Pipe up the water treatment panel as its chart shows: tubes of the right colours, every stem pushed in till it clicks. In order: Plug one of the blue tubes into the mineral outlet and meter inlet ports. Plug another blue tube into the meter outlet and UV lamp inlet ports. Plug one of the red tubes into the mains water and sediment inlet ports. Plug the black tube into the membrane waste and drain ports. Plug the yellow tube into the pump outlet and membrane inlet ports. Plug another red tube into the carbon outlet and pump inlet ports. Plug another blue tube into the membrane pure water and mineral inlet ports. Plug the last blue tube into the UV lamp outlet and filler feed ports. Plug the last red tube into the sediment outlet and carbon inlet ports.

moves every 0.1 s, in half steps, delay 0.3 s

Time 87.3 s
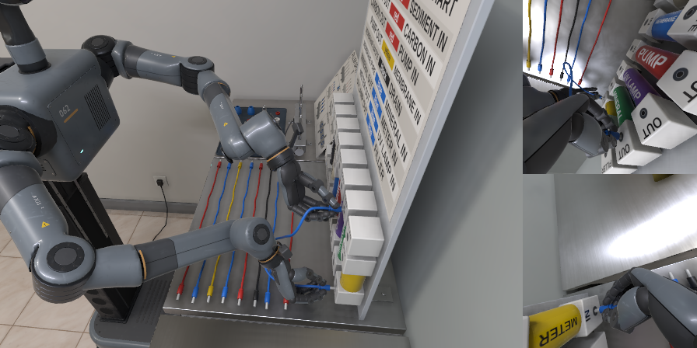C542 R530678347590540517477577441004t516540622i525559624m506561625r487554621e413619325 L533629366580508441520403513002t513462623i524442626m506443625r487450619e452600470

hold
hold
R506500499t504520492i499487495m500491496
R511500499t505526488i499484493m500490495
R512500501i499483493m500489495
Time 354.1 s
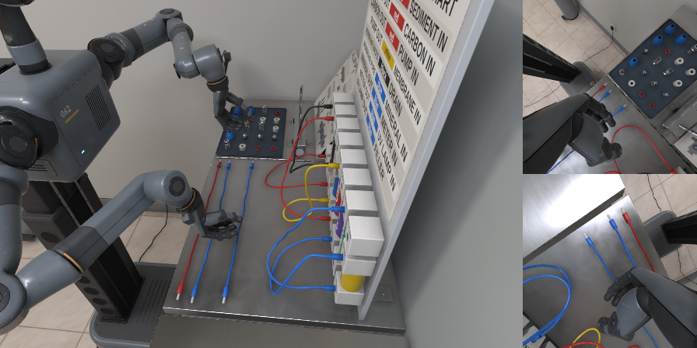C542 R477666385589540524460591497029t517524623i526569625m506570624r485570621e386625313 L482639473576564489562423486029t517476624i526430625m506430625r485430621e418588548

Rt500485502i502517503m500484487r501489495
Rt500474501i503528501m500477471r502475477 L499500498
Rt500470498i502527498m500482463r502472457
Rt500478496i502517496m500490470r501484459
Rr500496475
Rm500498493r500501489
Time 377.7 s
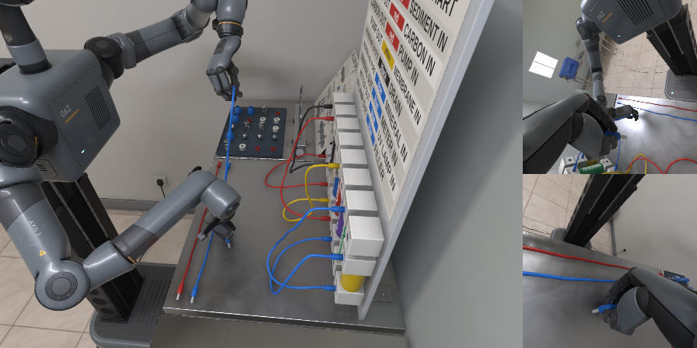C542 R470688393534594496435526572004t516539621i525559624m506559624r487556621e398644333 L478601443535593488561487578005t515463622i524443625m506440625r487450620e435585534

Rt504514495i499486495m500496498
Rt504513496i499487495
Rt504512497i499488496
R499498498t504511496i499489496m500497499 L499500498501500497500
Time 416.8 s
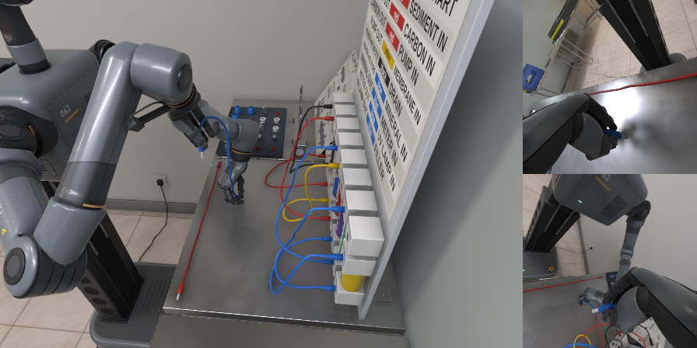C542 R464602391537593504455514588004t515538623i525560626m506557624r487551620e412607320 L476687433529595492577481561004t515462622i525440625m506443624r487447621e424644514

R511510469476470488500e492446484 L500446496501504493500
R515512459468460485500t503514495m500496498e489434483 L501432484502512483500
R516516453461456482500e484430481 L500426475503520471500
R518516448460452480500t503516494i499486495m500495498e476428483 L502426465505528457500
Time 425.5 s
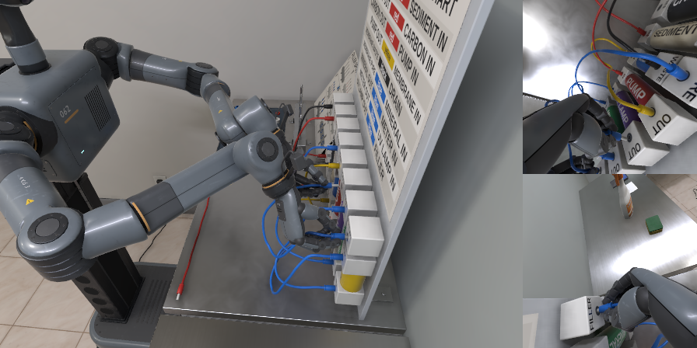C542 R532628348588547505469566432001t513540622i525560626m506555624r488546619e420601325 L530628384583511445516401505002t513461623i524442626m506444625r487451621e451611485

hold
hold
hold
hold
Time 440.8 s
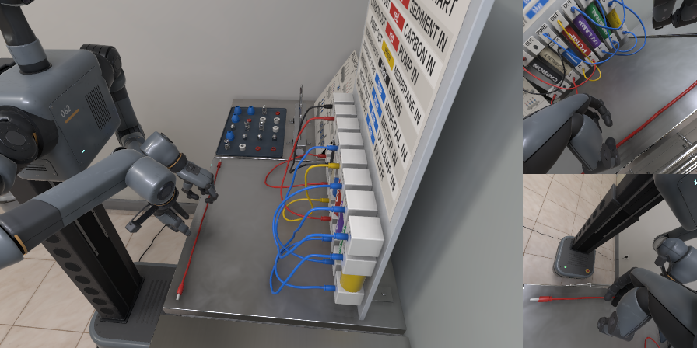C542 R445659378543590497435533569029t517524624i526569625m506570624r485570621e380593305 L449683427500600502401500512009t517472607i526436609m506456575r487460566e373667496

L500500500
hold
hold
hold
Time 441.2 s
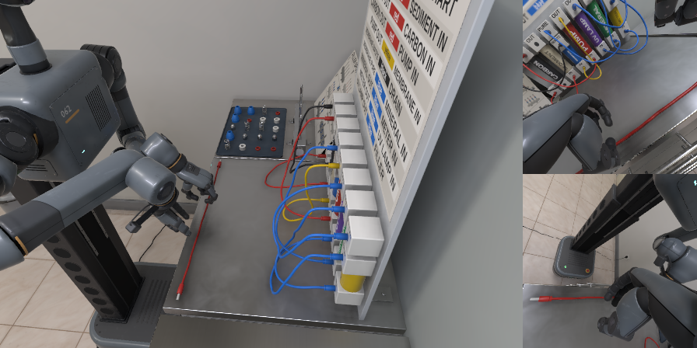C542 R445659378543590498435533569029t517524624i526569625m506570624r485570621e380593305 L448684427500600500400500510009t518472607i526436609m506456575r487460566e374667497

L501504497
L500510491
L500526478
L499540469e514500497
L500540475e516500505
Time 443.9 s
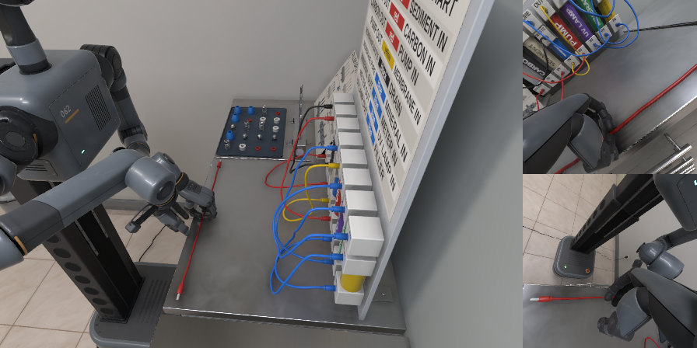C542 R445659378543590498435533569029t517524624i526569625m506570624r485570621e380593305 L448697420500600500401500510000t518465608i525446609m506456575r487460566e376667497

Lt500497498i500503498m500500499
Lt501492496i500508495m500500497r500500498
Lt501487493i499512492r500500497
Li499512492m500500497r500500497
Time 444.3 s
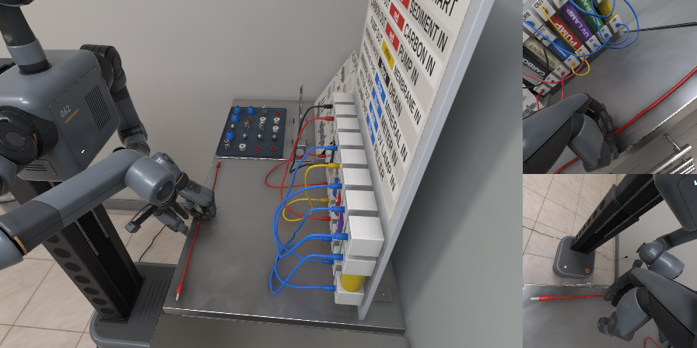C542 R444659378543590498435533569029t517524624i526569625m506570624r485570621e380593305 L448697420500600500401500510000t518464608i524448610m506456575r487460566e376667497

L500504500m500500497r500500497
L500506500t502488494m500500497r500500497
Lm500500497r500500497
Lm500500497r500500497
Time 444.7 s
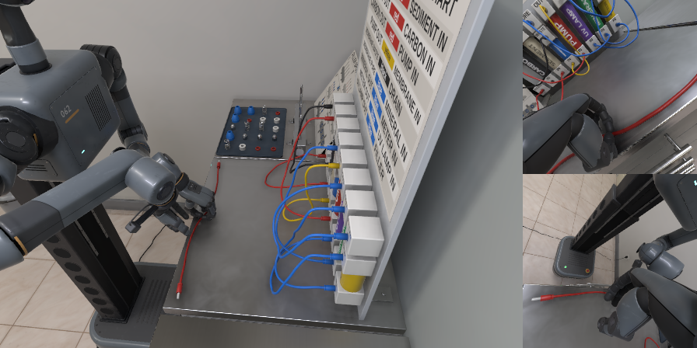C542 R445659378543590498435533569029t517524624i526569625m506570624r485570621e380593305 L449697420500600500401500510000t517463607i524450609m506456572r487460563e376667497

Lm500500497
Lm500500497r500499498
L500504500m500500497r500499498
L500498500
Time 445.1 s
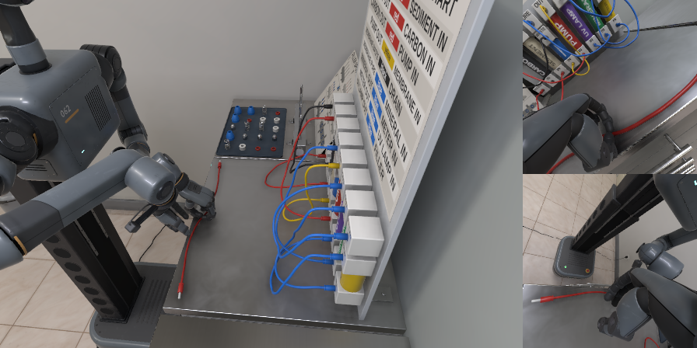C542 R444659378543590498435533568029t517524624i526569625m506570624r485570621e380593305 L449697420500600499400500510000t517463607i524450609m506456568r487460559e376667497

L500488500m500499498r500499499
L504468500501498497500
L512450498500496491500r500499499
R499504503 L524438499501492484500t502488494e538500498
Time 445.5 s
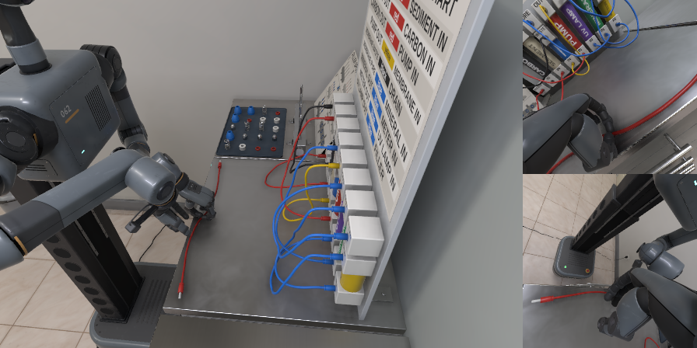C542 R445659378543590498435533569029t517524624i526569625m506570624r485570621e380593305 L448697420500600500401500510000t517463607i524449609m506456564r487459557e376667497

R501510506 L537430497500488475500e558496504
R502514508 L547424496502486470500e554496490
R500514509 L550424497501484468500e543496478
R500514509 L549424495500484466500e541496474
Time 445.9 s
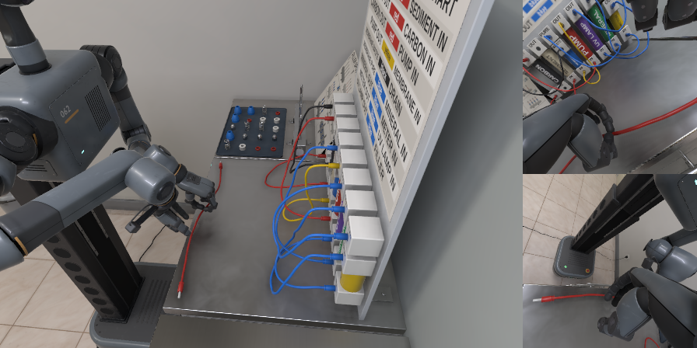C542 R444660379543590498435533568029t517524624i526569625m506570624r485570621e380594305 L453685420509600500401509505000t517463607i524449609m506455563r486458556e380667496

R500514509 L548424493502484465500e543494473
R500516509 L545428495501484468500e543492473
R501516511 L541432497500486470500e541490479
R501514511 L529438496501492477500
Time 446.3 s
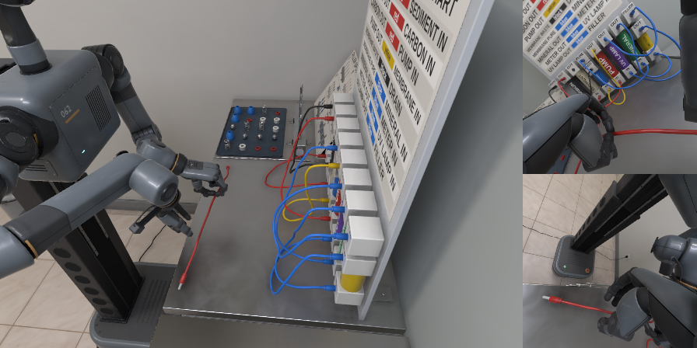C542 R445662380543590498435533569029t517524624i526569625m506570624r485570621e382597305 L463670419530595503405530495000t517463607i524449609m506455563r486458556e390666493

R501514511 L515444499502496483500
R498514510 L504452500502498486500
R498512510 L500460500502500490500
R499510507 L498472501501500493500
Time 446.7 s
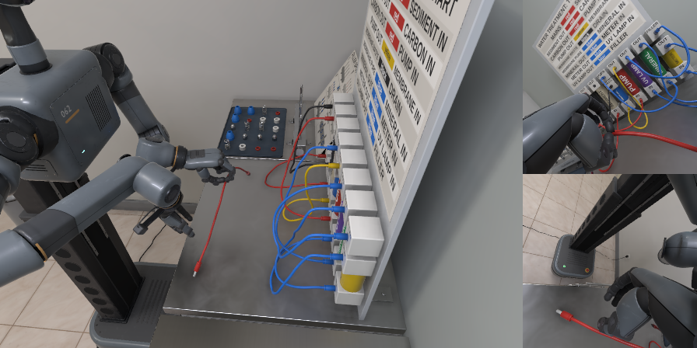C542 R445666383543590498435532569029t517524624i526569625m506570624r485570621e384600306 L472653418550586508415551486000t517463607i524449609m506455563r486458556e399664487

R502506504 L500486500
L500496500
R500500500 L500498500502500499500
hold
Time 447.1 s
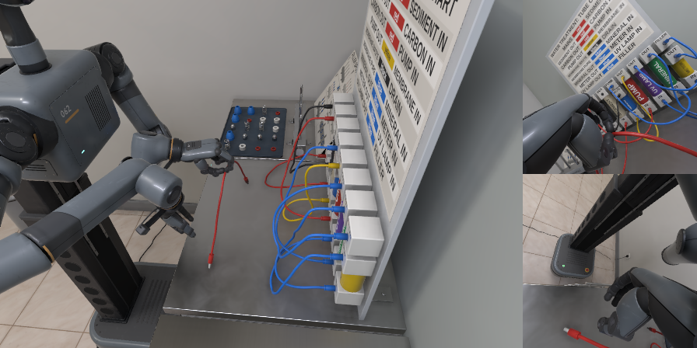C542 R445669384543590498435533568029t517524624i526569625m506570624r485570621e385603306 L473645418556582509419557486000t517463607i524449609m506455563r486458556e401664486

hold
hold
hold
R504504498501500502500
R509510495499500503500
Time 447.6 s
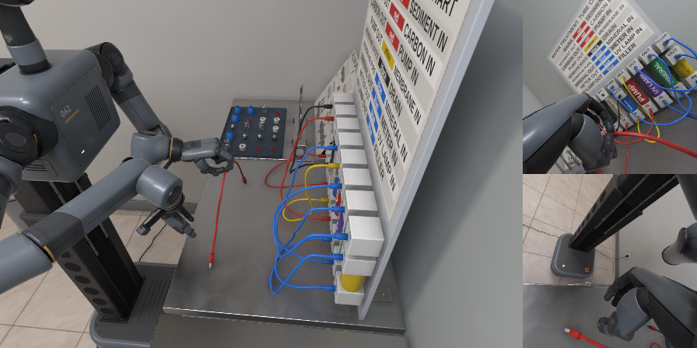C542 R445669384543590498435533568029t517524624i526569625m506570624r485570621e385604306 L473645418557582510419557487000t517463607i524449609m506455563r486458556e402663486

R524524490497502508500
R538540482497506511500
R548548480498506513500
R546548480496506513500
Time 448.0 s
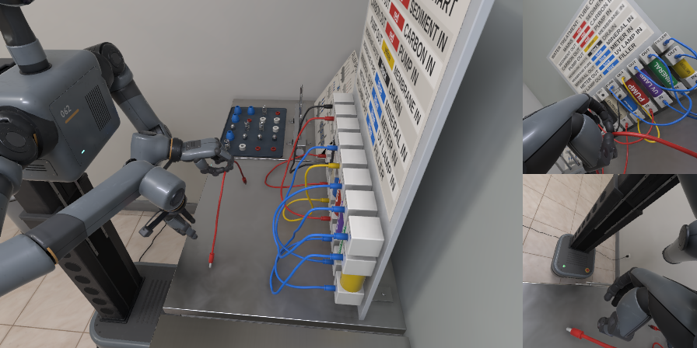C542 R447671383541591497434532569029t517524624i526569625m506570624r485570621e386604307 L472645418557582510419557487000t517463607i524449609m506455563r486458556e402663486

R534542487497504508500
R520536492497502504500
R511532494
R508526498
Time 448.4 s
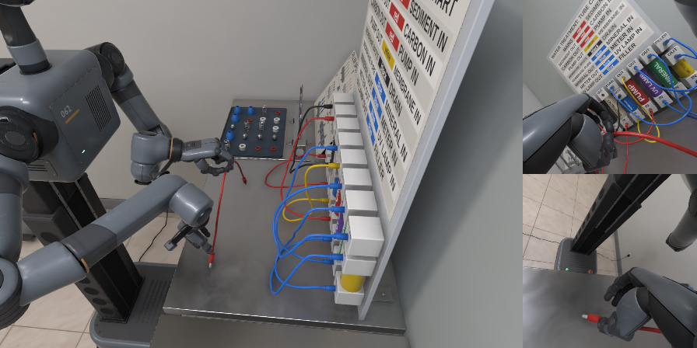C542 R456681379532595493435527571029t517524624i526569625m506570624r485570621e393612311 L473645418556582510419557487000t517463607i524449609m506455563r486458556e402663486

R506518499
R503510501
hold
hold
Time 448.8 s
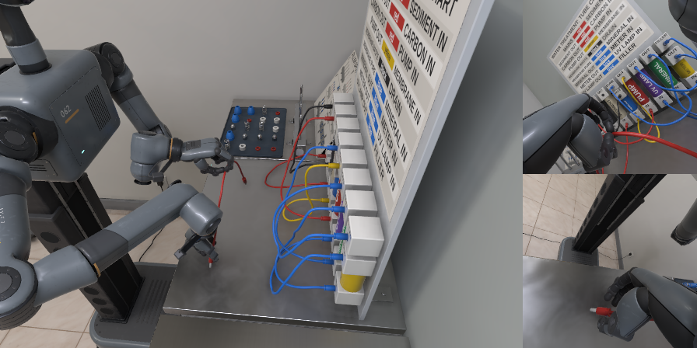C542 R459688378531595492435527571029t517524624i526569625m506570624r485570621e396616313 L473645418557582510419557487000t517463607i524449609m506455563r486458556e402663486

hold
Rt500505500i500495500m500496501r500495500
Rt500511500i499489500m500490501r501489500
Rt500512500i499489500m500488500r501489500
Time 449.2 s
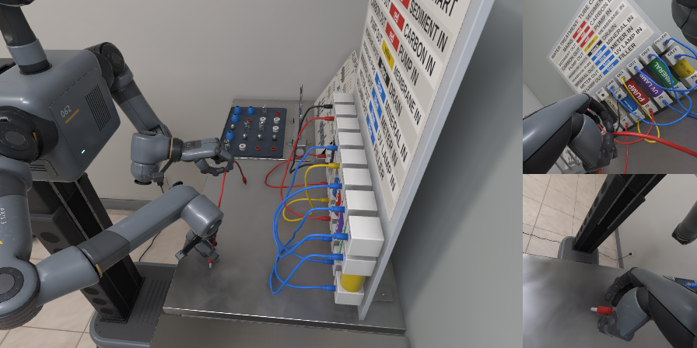C542 R459688378531595492435527571029t517524624i526569625m506570624r485570621e396617313 L473645418556582510419557487000t517463607i524449609m506455563r486458556e402663486

Rt500507498i500496499m500498499r501494500
Rt500499500i500499500m500498500
Rt501506498i500495498m500497499r500495500
Rt502517495i499488497m500493498
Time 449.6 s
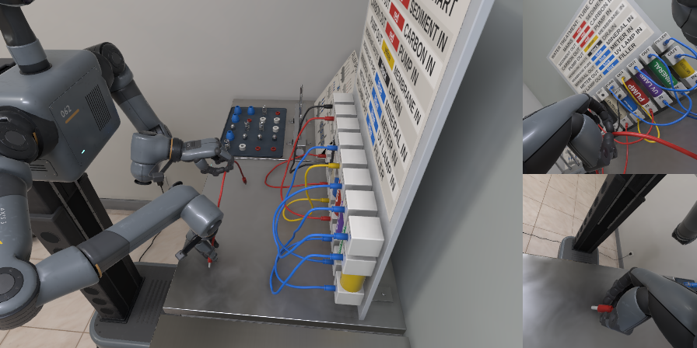C542 R459688378531595492435527571010t517533624i525560625m506559625r486559621e396617313 L473645418556582510419557487000t517463607i524449609m506455563r486458556e402663486

Rt504529488i499483493m500491496r500496500
Rt504529487i498481492r500498500
Rt505525489
Rt505519492i499484494m500495498r500499500
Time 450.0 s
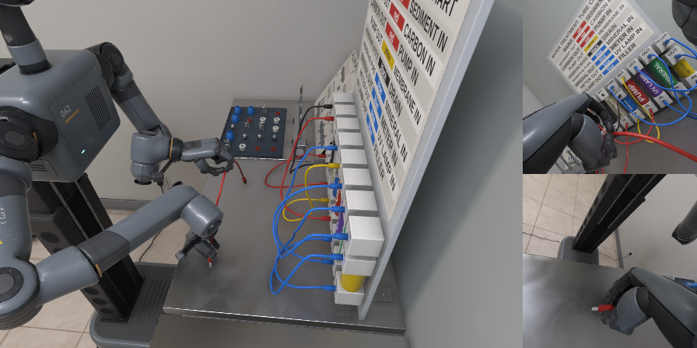C542 R459688378531595492435527571005t516536623i525559625m506557624r487555621e396617313 L473645418556582510419557487000t517463607i524449609m506455563r486458556e402663486

Rt505512496i499489496m500497499
Rt504509497i499490497
Rt504508498i499491497m500498499
Rt503507498
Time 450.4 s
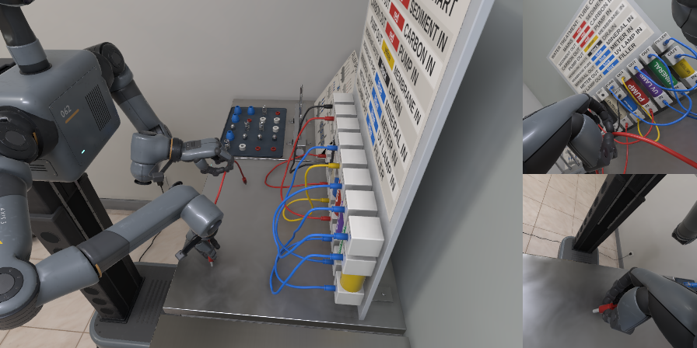C542 R459688378531595492435527571003t515538622i525560625m506556624r487553621e396617313 L473645418556582510419557487000t517463607i524449609m506455563r486458556e402663486

Rt503507498m500499499
R500498500t503510497i499489496m500498499
R500494500t504511496
R500476500t504512496i499488496r500499500
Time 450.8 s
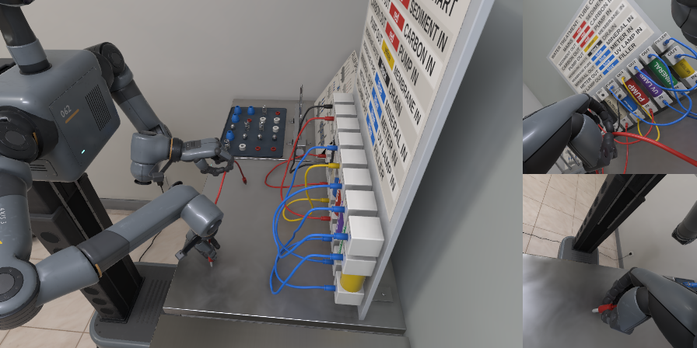C542 R459688378531595492435527571005t516537623i525560625m506556624r487553621e396617313 L473645418556582510419557487000t517463607i524449609m506455563r486458556e402663486

R500452500
R502428504503502501500 Lt502488494
R504408507504504500500
R506394515506506499500t503514495i499486495m500497499
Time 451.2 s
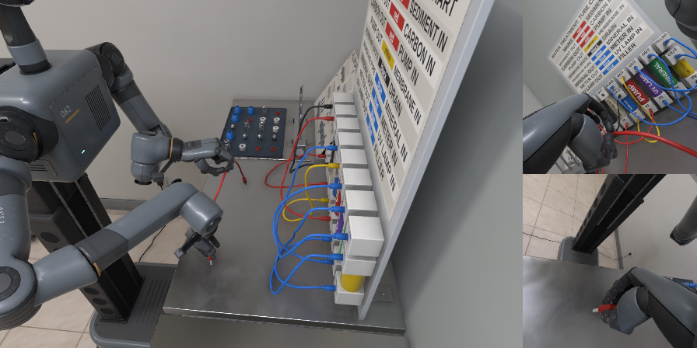C542 R459686378531595492435527571004t517537623i525560625m506556623r487553621e396616313 L473645418556582510419557487000t517463607i524449609m506455563r486458556e402663486

R507386521506510499500t504516494i499485494 Li499512492
R508382523508512498500t504517494
R508380525508512498500t504518494i499485494m500497499
R508380525508512498500 L499500503
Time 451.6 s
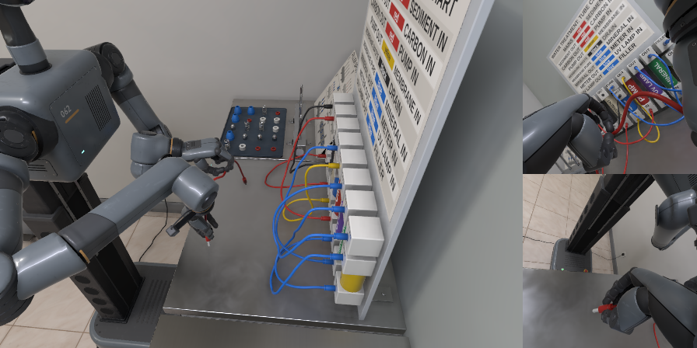C542 R460664380532595495438525574004t516537623i525559625m506555623r487552621e396608311 L473645418556582510419557486000t517463607i524449609m506455563r486458556e402663486

R508380525508512498500e517460502 L501500506t502487494
R508382523509510500500e522460507 L502498512
R508380525511510499500e523466509 L501498520
R508386523510510497500e523468510 L500498522t502487493
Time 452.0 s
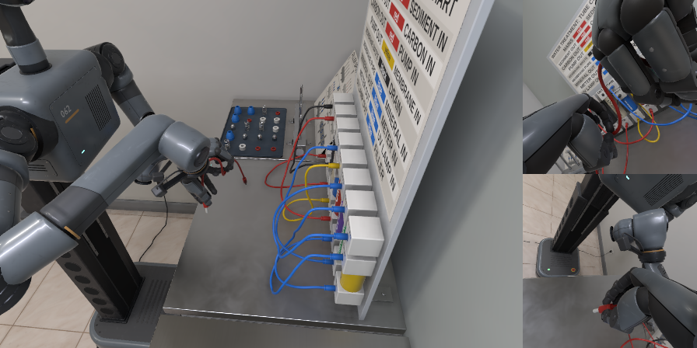C542 R462637386533594498445521581004t516537623i525559625m506555624r487552621e398600310 L473645419556582510419557486000t517463607i524449609m506455563r486458556e402663486

R507398521508510498500t503519493i499486495m500496498r500499500 L500500522
R507422517506508499500 L502500517500500500500
R505452509m500495498r500494498 L503506510
R504474500
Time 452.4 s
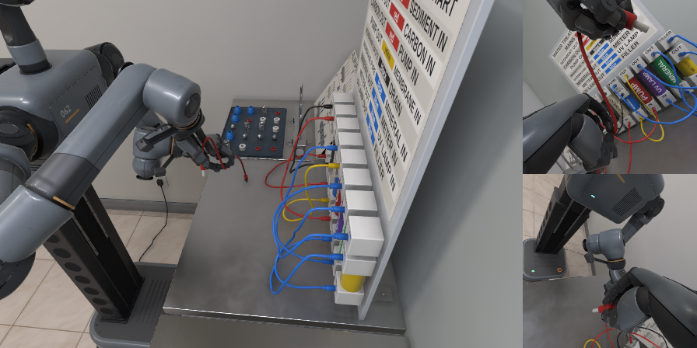C542 R463612391535594501452516586004t516537623i525559625m506555624r487554622e403592312 L473644423557582509419558486000t517463608i524449609m506455563r486458556e401664489

R503482496504502495500
hold
hold
hold
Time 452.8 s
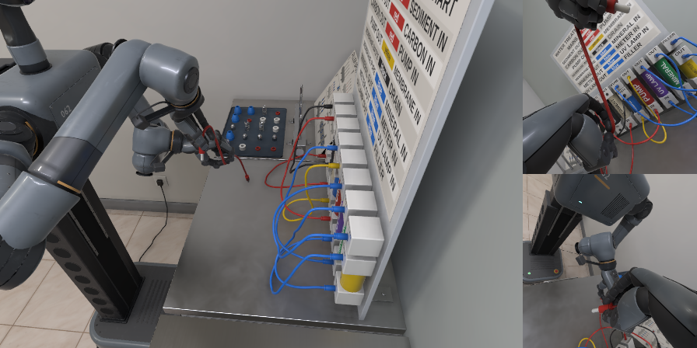C542 R464605393534594501454516587004t515538623i525560625m506557625r487558623e407589314 L473642424557582508420558486000t518462607i524448608m506455563r486458556e401664490

hold
L504518507504500503500t501489496i499510497m500500501
Lt500497505i500499509m500504510r500502504
L503518505t499518516i502473519m500493540r501505526
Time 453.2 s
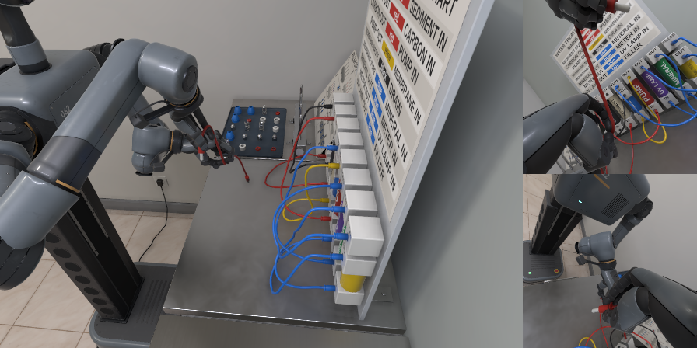C542 R463604393534594500454516587004t515538623i525560625m506557625r487557623e407589314 L473642424557582508420558486000t518462607i524448608m506455563r486458556e401664490

Lt499541515i504453516m500460557r499480557
Lt500546507i504455504m500443546r496444558
R500502500504500500500 Lt501530499m500451519r495433534
Lt500514497i501490497r497460507
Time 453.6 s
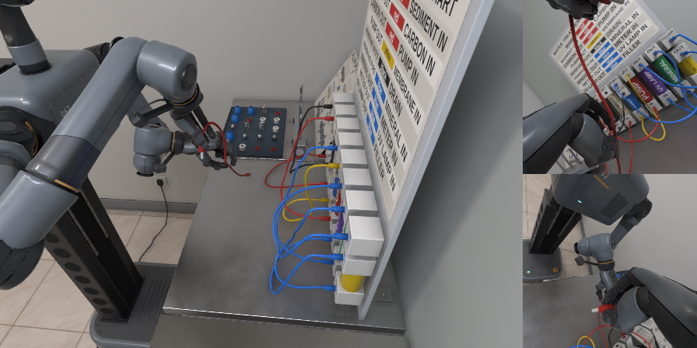C542 R464603393535594501455516588003t515538623i525560625m506556625r487551621e407589314 L473644424556582509419557486011t517471620i526431625m506456592r487464574e400664490

Lt500506499m500487499r499486498
L500498500r499492498
hold
Lm500498500
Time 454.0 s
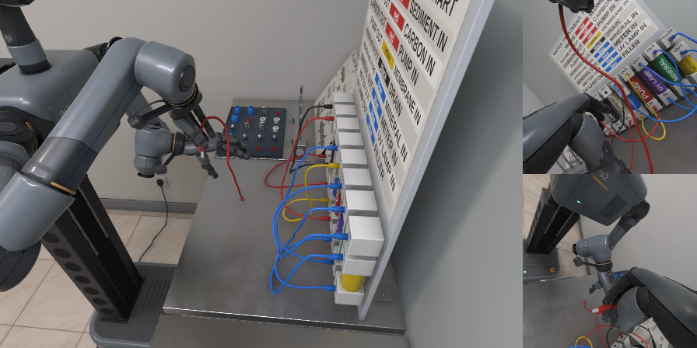C542 R464603393535594503455514588003t515538623i525560625m506556625r487549620e406589314 L473645424556582509419557487096t517510622i529396624m506399625r483400622e400664491

Lt500498501i500502501m500503500r500504500
L499500503t500493502i499508501m500509500r501510500
L501502511501502506500t500488502i499511501m500512500r501512500
L507506530501508520500t500487501i499511500m500512500r501512500
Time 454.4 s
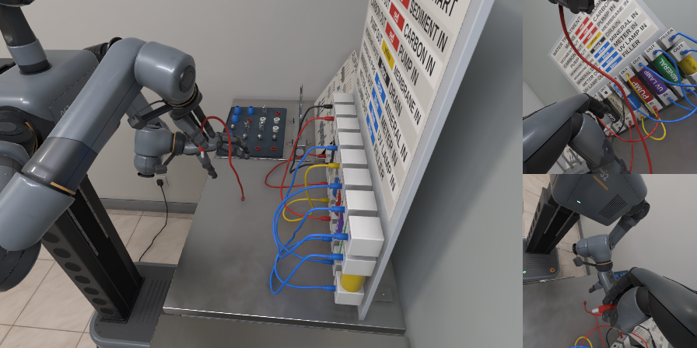C542 R464603393535593503455514588003t515538623i525560625m506556625r487549620e406589314 L473644424556582509419557487096t517512622i529396624m506393625r482393621e400664491

L512508553503516532500t500491500i499509499m500512500r501512500e496498527
R501500502 L516510575507522544500i499509499m500512500r501512500
L518512587509526552500i499510500m500512500r501512500
L517514586509530552500t499497498i499512500m500512500r501512500
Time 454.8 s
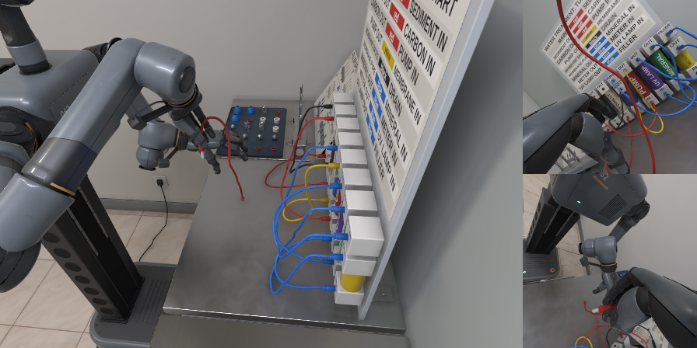C542 R464603393535593503455514588003t515538623i525560625m506556625r487549620e406589314 L474645427551586508415551489079t517502624i528408625m506406625r483406621e399664492

L514514574510534545500t499492499i499512500m500512500r501512500
R499498498 L509514552513542529500t500489500i500505500m500505500r500505500
L503516532515552515500t500488500i500505500m500505500r500504500
R499496498 L499516519513558504500t500488500
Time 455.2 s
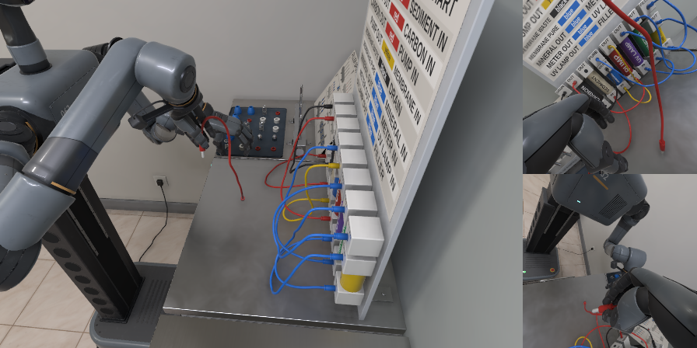C542 R464603393535593503455514588003t515538623i525560625m506556625r487549620e406589314 L477650447514599507402513513055t517495624i526423625m506423625r485424621e400663497

L498516513512562498500t500499500i500502500m500502500
R499498498 L497518511512564496500t501494499i500506499m500503499
R499498498502500499500 L496518509512562496500t500496500i500501500m500501500
R499498498 L496518509512562496500t500494499i500503499m500502499
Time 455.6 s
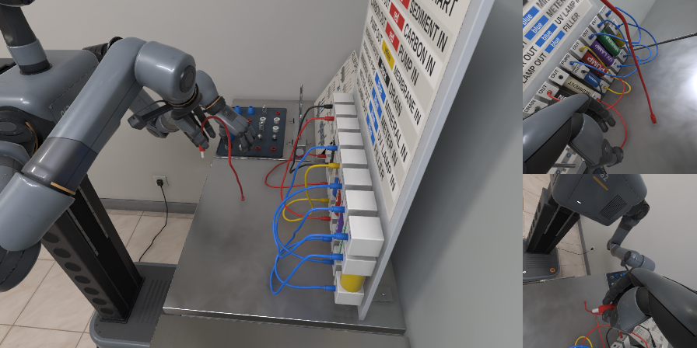C542 R464602393535593503455514588003t515538623i525560625m506556625r487549620e406589314 L477653454509599514415500552034t517480624i526430625m506430625r485430621e401661505

R501498497 L497516511512564496500t501488498i500505499m500503499
R501498497501502497500 L497518511512564496500t500499500i500498500m500499500
R499496498 L494518505512562496500
L484518495512562496500
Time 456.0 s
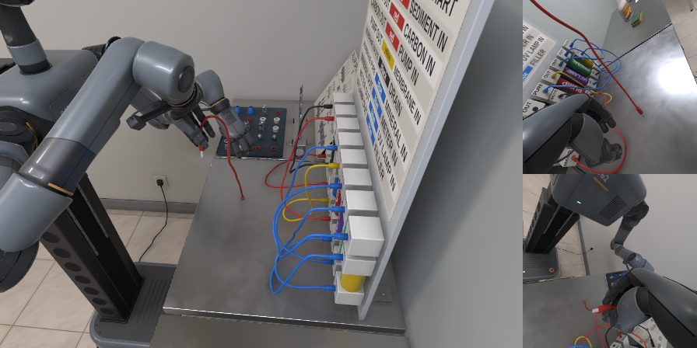C542 R464602392536593504455514588003t515538623i525560625m506556625r487549620e405589313 L477657456519597516449496586027t517476623i525433624m506432624r485430621e400658514

R499498498 L473518483512564496500
Rt504516495i499486496m500495498 L462520470514564497500
R499498498t503513496i499488497m500496498 L457520461514564497500e519490501
R499498498502500499500i499488496 L455520458512564498500e522492495
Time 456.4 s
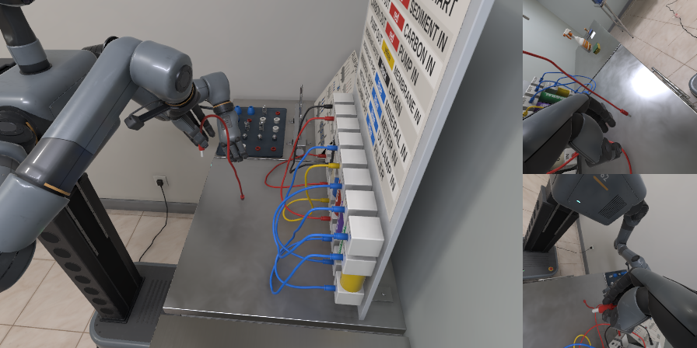C542 R464601392537593504456514589003t515538623i525560625m506556625r487549620e404589313 L475661456530594513495488599028t517475623i526431624m506431624r485430621e401654522

Rt503514495i499487496m500495498 L453522457512562498500e525492496
R499500498 L454520459512562496500e529490494
L457518461512560496500e530490489
L462518466511552499500
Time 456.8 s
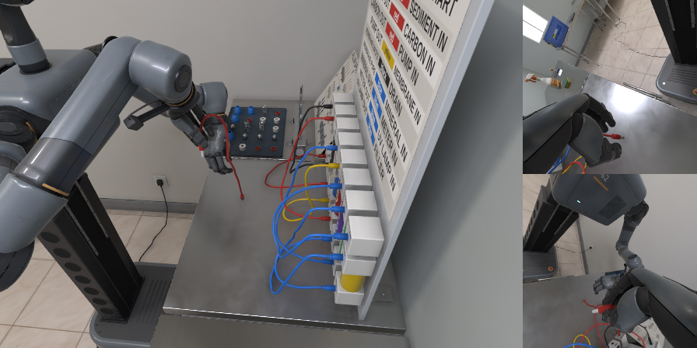C542 R464601392537593505456513589004t515537623i525559626m506556625r487549620e404589313 L465665447538592506541477588028t517475623i526431624m506430624r485430621e406651523

L470514473509542500500
L482508482504526500500
L492504493500510500500
hold
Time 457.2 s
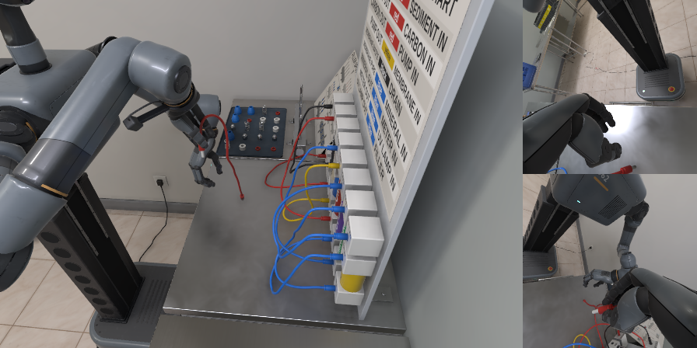C542 R464601391537593505456513589004t515537623i525559626m506556625r487549620e404589313 L456669438541591497573468561028t517475623i526431624m506430624r485430621e412649521

L500500500500500500500
hold
hold
L500498500
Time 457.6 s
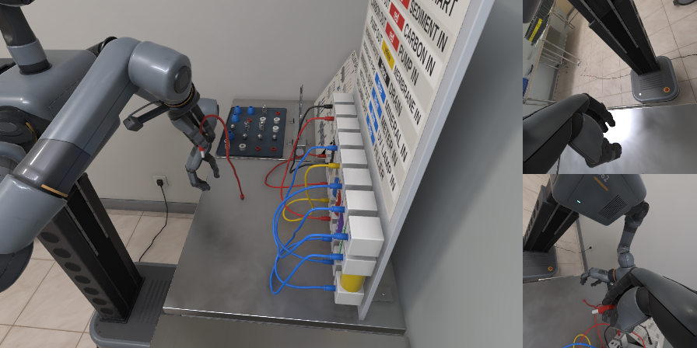C542 R464601391537593505456513589004t515537623i525559626m506556625r487549620e404589313 L455670437542591495578467554028t517475623i526431624m506430624r485430621e414649520

hold
hold
hold
L506504499498500501500
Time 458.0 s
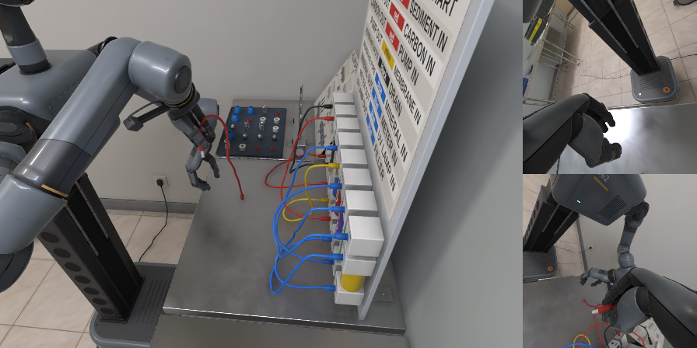C542 R464601391537593505456513589004t515537623i525559626m506556625r487549620e404589313 L455670436542591495578467554028t517475623i526431624m506430624r485430621e414648520

L518510500
L542520498496498505500
L563530496492496506500
L572536496492496506500
L572536496492496506500
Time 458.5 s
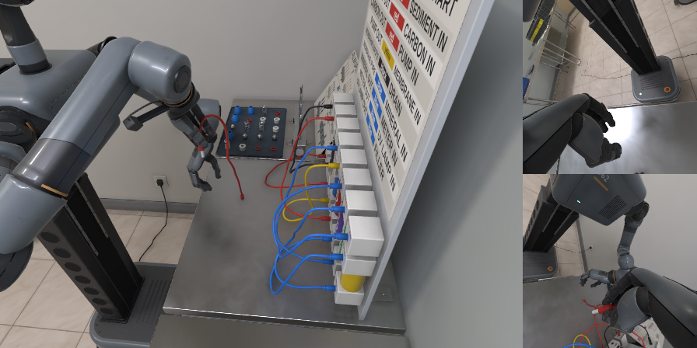C542 R464601391537593505456513589004t515537623i525559626m506556625r487549620e404589313 L457671436541591494578468554028t517475623i526431624m506430624r485430621e415648519

L559536496493498504500
L543534496495498503500
L525534496
L514530497
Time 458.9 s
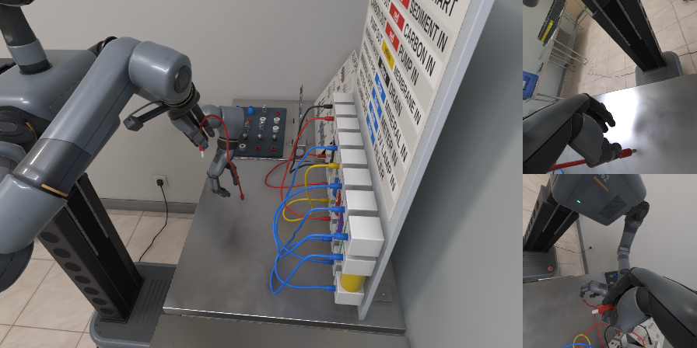C542 R464601392537593505456513589004t515537623i525559626m506556625r487549620e404589313 L470678435537593491578475557028t517475623i526431624m506430624r485430621e419647515

L508522498
L504510498
L500504500
hold
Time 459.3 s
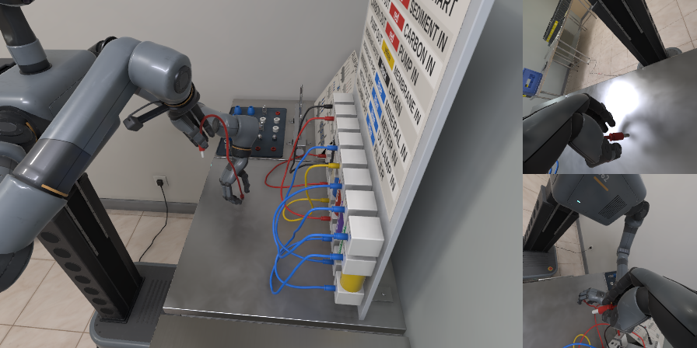C542 R464601391537593505456513589004t515537623i525559626m506556625r487549620e404589313 L478686434534593489578478559028t517475623i526431624m506430624r485430621e421648512

hold
hold
Lt500496500i500504500m500505500r500505500
Lt500490500i499510500m500511500r501511500
